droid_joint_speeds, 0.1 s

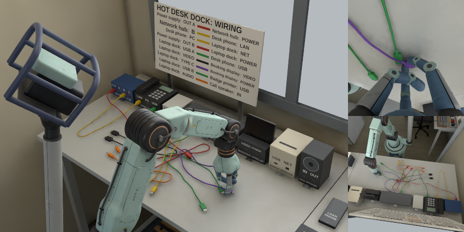R joints 8 11 99 -4 62 65, 453 -85 18, -10 -8 -99, 34 -94 4, 19, tips 0 28 102, 13 4 148, -10 3 148. Torso joints 41. Base. Camera -501 -759 1179, 59 56 -58, 65 -76 -7

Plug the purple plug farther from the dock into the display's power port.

[0.01, -0.03, -0.02, 0.00, 0.05, -0.01, 0.84, 0.000, 0.000, 0.000, 0.000, 0.000, 0.000, 0.000, 0.000, 0.000, 0.000, 0.000, 0.000, 0.00]
